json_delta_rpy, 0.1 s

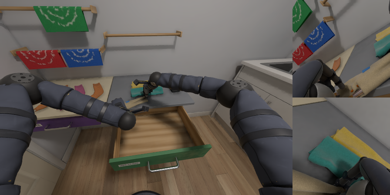R 683 4 820, -2 9 -100, 97 23 0, 0, tips 14 36 125, 24 50 126, 7 49 126, -10 42 61, -22 40 55. L 550 155 836, 47 25 -85, -74 -43 -53, 8, tips 15 -30 124, 15 -63 125, 6 -43 74, -10 -41 66, -21 -39 60. Base. Head 0 39. Camera 136 0 1256, 78 0 -63, 0 -100 0

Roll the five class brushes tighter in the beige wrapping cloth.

{"left": {"position": {"x": -1.5, "y": -0.7, "z": -0.7}, "rotation": {"roll": 0.4, "pitch": -0.9, "yaw": 0.9}, "grip": 0.09}}
